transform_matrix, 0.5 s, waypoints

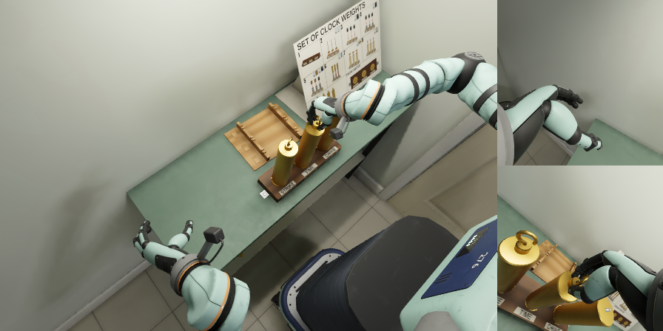R 479 -97 245, 0 1 -100, 99 -14 -1, 11, tips 13 28 104, 21 51 105, 6 52 105. L 469 351 322, 63 -44 -64, -58 -82 0, 66, tips 13 0 105, 20 -79 106, 5 -79 105. Base. Camera 265 337 866, 34 -31 -89, -65 -76 2
right matrix: 0.142 0.990 -0.004 0.479 0.990 -0.142 0.010 -0.097 0.009 -0.006 -1.000 0.245; gripper: 0.011; thumb: 0.013 0.028 0.104; index: 0.021 0.051 0.105; middle: 0.006 0.052 0.105
left matrix: 0.522 -0.576 0.629 0.469 -0.372 -0.817 -0.440 0.351 0.768 -0.004 -0.641 0.322; gripper: 0.066; thumb: 0.013 0.000 0.105; index: 0.020 -0.079 0.106; middle: 0.005 -0.079 0.105
base: 0.000 0.000 0.000

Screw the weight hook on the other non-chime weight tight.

right matrix: 0.008 1.000 -0.003 0.480 1.000 -0.008 -0.003 -0.096 -0.003 -0.003 -1.000 0.246; gripper: 0.016; thumb: 0.013 0.025 0.104; index: 0.021 0.054 0.105; middle: 0.006 0.054 0.105
left matrix: 0.521 -0.577 0.629 0.469 -0.372 -0.817 -0.441 0.351 0.768 -0.004 -0.640 0.321; thumb: 0.012 0.000 0.105
